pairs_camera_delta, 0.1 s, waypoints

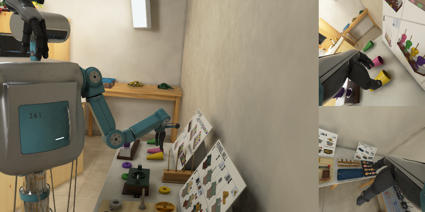R -326 -140 772, -7 97 22, 70 20 -68, 96, tips 15 -12 123, 21 106 124, 4 106 125. L 3 224 1684, -4 98 21, 17 22 -96, 50, tips 15 -14 124, 21 -79 125, 4 -80 125. Base. Camera 662, 7 -97 -21

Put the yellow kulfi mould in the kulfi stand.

R: position x=+0 y=+0 z=+0 rotation rx=-0.1 ry=+0.0 rz=-0.1 | L: position x=+0 y=+9 z=+2 rotation rx=+0.6 ry=-1.3 rz=+1.5 grip=+1 thumb thumb_x=-1 thumb_y=+1 thumb_z=+0 index index_x=+0 index_y=+0 index_z=+0 | base forward=+0 left=+0 turn_left=+0.0
